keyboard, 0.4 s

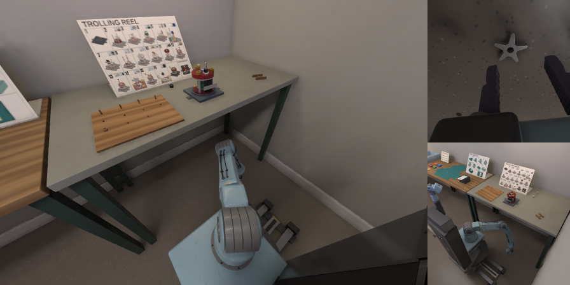R 178 1053 613, 0 100 0, 19 0 -98, 50. Base. Camera 1112, 0 70 71, 100 0 0

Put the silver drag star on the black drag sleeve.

> a2 f1 w1
